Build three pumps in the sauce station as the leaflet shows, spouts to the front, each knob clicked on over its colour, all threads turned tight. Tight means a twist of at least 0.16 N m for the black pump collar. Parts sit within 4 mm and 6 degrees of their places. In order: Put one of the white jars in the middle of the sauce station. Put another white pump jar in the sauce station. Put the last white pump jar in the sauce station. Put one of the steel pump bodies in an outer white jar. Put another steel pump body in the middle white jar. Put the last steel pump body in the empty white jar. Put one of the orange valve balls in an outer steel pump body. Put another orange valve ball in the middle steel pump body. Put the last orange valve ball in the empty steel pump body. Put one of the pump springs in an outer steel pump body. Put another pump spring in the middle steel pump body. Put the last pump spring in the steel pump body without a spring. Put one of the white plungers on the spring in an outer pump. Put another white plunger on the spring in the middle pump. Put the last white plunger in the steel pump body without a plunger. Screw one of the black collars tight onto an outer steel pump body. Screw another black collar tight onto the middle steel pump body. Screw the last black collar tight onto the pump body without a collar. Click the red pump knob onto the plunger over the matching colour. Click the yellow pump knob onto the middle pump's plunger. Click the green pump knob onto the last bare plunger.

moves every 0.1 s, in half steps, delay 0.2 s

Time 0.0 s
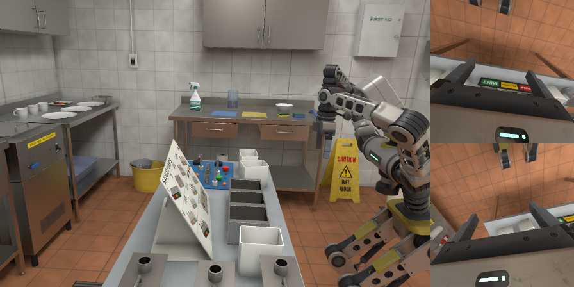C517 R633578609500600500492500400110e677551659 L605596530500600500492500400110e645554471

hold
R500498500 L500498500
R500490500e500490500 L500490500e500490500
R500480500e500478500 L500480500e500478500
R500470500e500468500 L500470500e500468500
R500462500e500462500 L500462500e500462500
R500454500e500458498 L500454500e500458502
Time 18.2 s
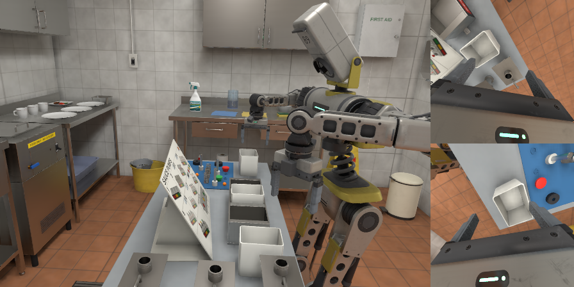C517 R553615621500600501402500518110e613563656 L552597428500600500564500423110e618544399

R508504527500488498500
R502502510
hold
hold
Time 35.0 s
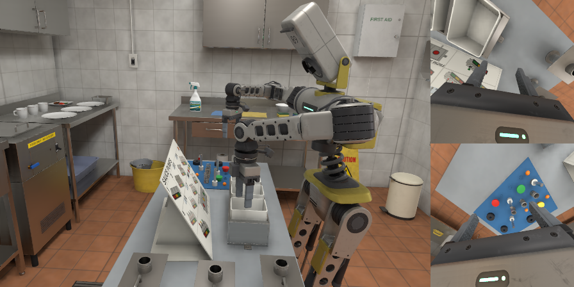C517 R522601610500600500446500416110e578553655 L522612454500600501532501405062e574539407

L460498380500460500500
L460498380500462500500e498500500
L461500384498462500500
L461498392498464500500
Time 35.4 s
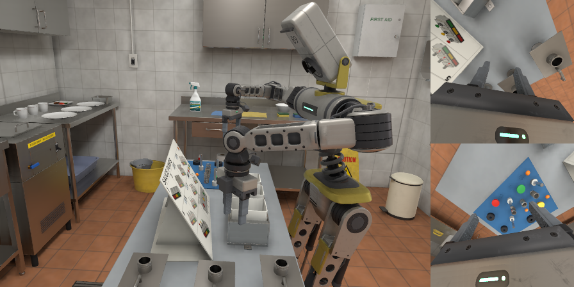C517 R522601610500600500446500416110e578553655 L514611428500600501560500420052e580542404

L465500403498470500500
L473500426498478500500
L483500453498484500500
L491500478
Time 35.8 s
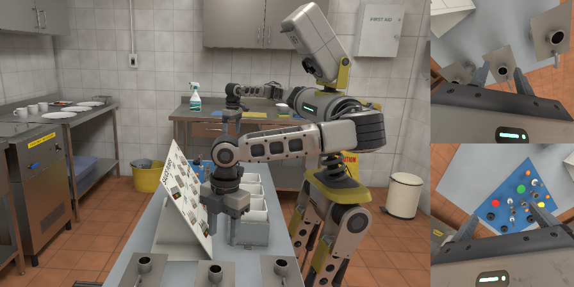C517 R522601610500600500446500416110e578553655 L506611404500600501579500439052e577543406

hold
hold
hold
L498516500
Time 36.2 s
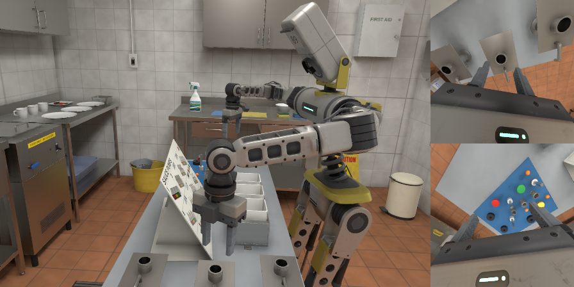C517 R522601610500600500446500416110e578553655 L503611398500600500583500445052e574544407

L496532499
L494546499
L496552501500502500500
L498554500
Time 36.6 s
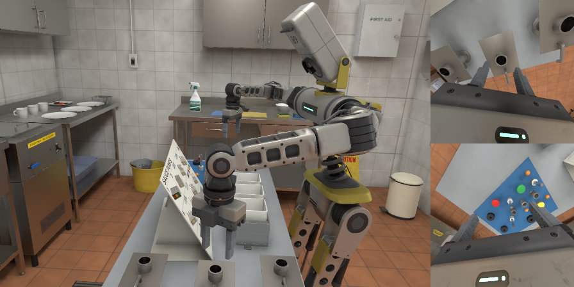C517 R522601610500600500446500416110e578553655 L503614398500600500583500445052e573545407

L500552500
L500542500
L500528500
L500514500
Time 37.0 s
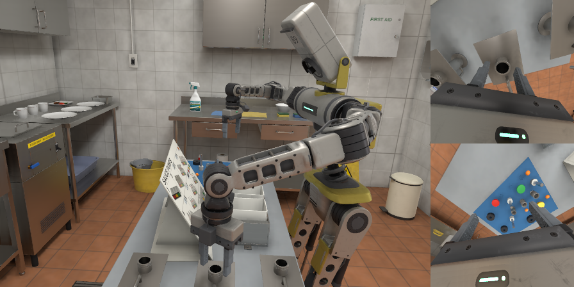C517 R522601610500600500446500416110e578553655 L503626398500600500583500444052e571550408

hold
hold
hold
L500500500500500500474
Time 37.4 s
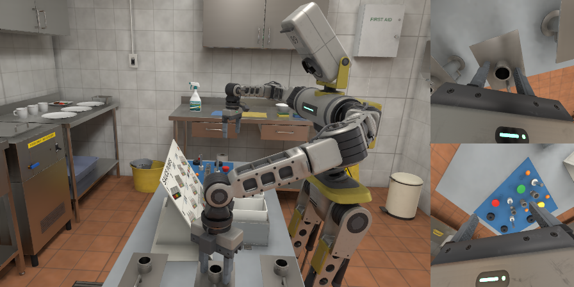C517 R522601610500600500446500416110e578553655 L502630398500600500583500444052e570552409

hold
hold
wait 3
L500476500500498500490
L502450508500494500500
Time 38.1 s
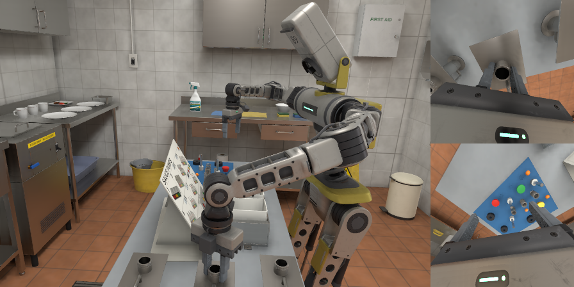C517 R522601610500600500446500416110e578553655 L503630398500600500583500444033e570552409

L504428536500478500500e521460491
L514420569500458500500e528450489
L520428596500440500500
L523442610500430500500
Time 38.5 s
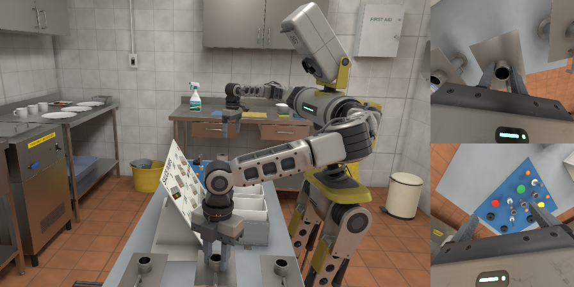C517 R522601610500600500446500416110e578553655 L503621401500600500587500450033e573547407

L524450615500426500500
L525454619502424500500
L526456621502426502500e491466512
L526458621500430500500
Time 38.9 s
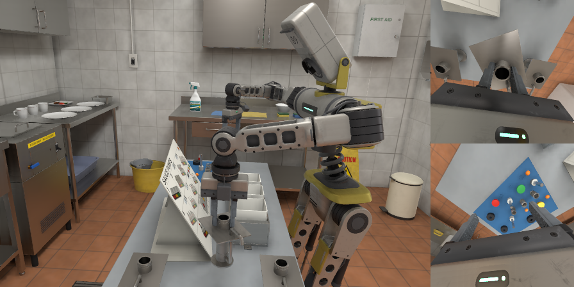C517 R522601610500600500446500416110e578553655 L508608423500600499600500498033e577539406

L526460621500436500500
L526464623502440500500
L526470623502446500500e458464540
L527476625500454500500e452460550
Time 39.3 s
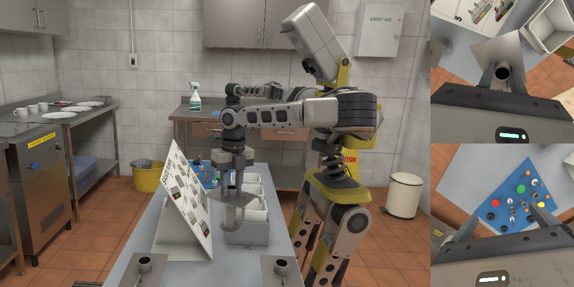C517 R522601610500600500446500416110e578553655 L514599453500600499585500553033e571531412

L527480625500462500500e450462559
L527484625502470500500e448466567
L527488625502476500500e448470576
L527492625500484500500e448474586
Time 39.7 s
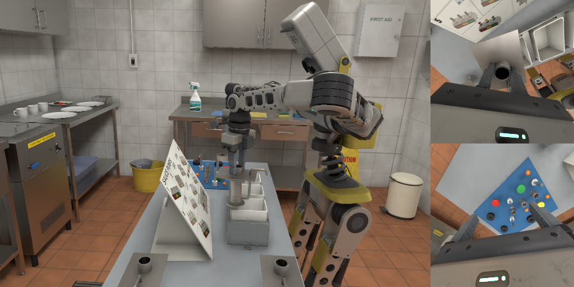C517 R522601610500600500446500416110e578553655 L520594476500600499565501576033e563524421

L527498625500492500500e450480594
L527500625502496500500e455486599
L527504625
L526504623
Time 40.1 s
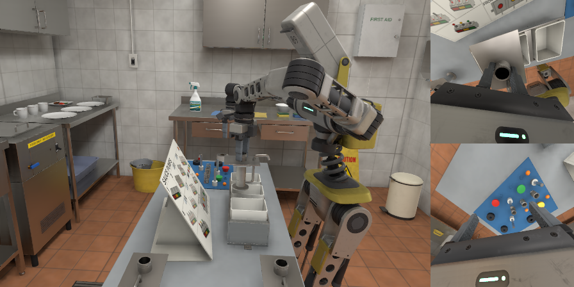C517 R522601610500600500446500416110e578553655 L526593504500600499555501583033e551519439

L524504615
L522506604
L515512575
L508514545
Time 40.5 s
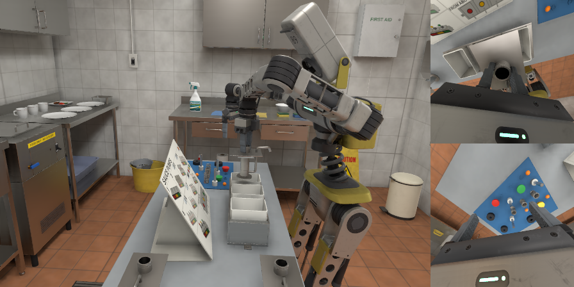C517 R522601610500600500446500416110e578553655 L532595533500600499554500584033e543518468

L503508520
L501502504
L500498498
hold
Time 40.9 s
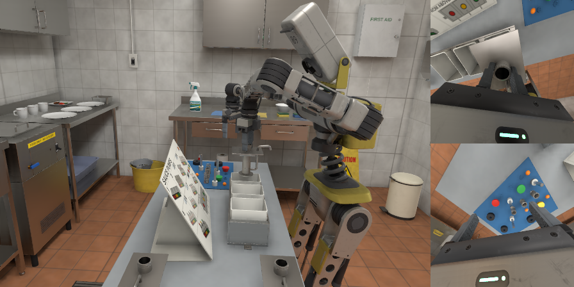C517 R522601610500600500446500416110e578553655 L534597542500600500554500584033e542520474

hold
hold
L500512500
L500530500500502500500
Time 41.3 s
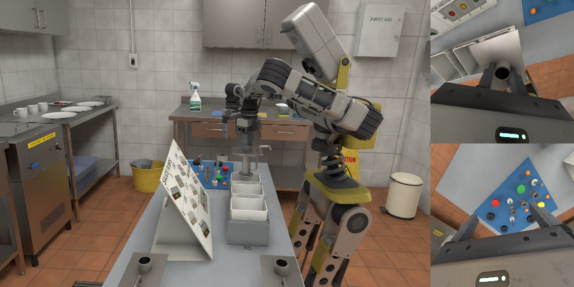C517 R522601610500600500446500416110e578553655 L534598542500600500554500584033e542520473

L500542500
L500544500
L500544500
L502544500
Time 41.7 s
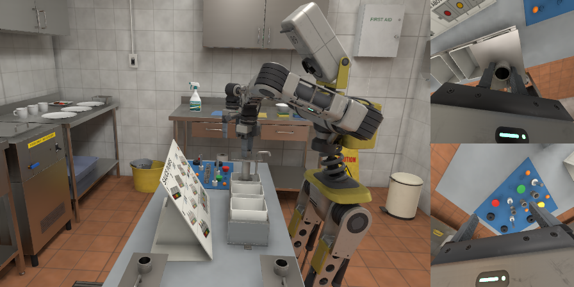C517 R522601610500600500446500416110e578553655 L534605541500600500555500583033e541523474

L500544500
L500546500
L500544500
L502542500
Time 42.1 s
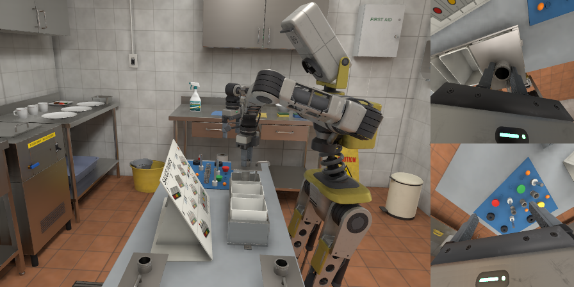C517 R522601610500600500446500416110e578553655 L534615541500600500555500583033e539528476

L500534500
L500524500e498508511
L500512500
L500504500500500500517
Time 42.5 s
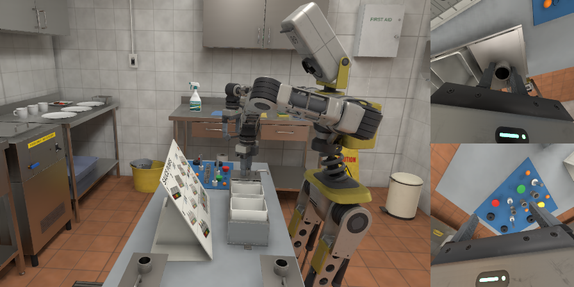C517 R522601610500600500446500416110e578553655 L534624541500600500555500583033e538533478

L500500500
hold
hold
hold
